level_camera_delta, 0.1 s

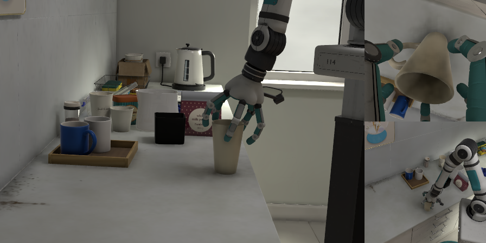R 135 308 1474, -33 93 15, -63 -10 -77, 112, tips 0 -65 147, 61 -20 147, 38 52 147, -38 52 147, -61 -20 147. Camera 429, 1 20 98, 100 -4 0

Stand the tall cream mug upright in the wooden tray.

R499509499500500500501t500500500i500500500m499499500r500499500l500500500
